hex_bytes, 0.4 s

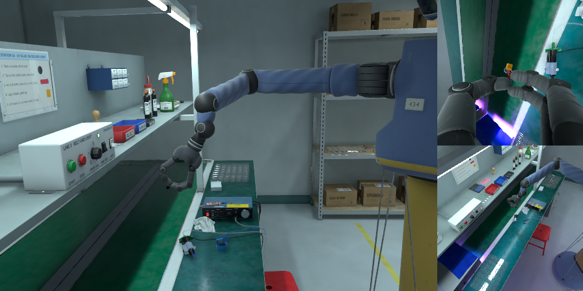R -200 448 1349, -53 84 -4, 84 54 8, 0, tips 0 -11 158, 15 10 161, -15 6 158. Camera 722, -1 21 98, 100 3 0

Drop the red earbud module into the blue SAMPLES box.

8A65DE43185976DB72FFF8008008008007F37F3800800800
